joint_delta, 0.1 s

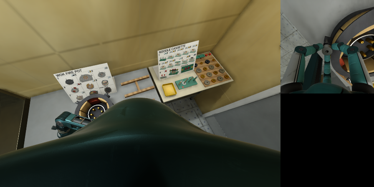R joints -75 21 77 35 -79 116, 141 448 134, 1 -1 -100, 74 -68 1, 28, tips 0 -23 152, 20 12 152, -19 11 152. Torso joints 839. Base. Camera 90 -1 911, 41 -1 -91, -2 -100 0

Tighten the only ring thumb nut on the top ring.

R512576376547338218514t500492500i505504500m493504500 B500500500
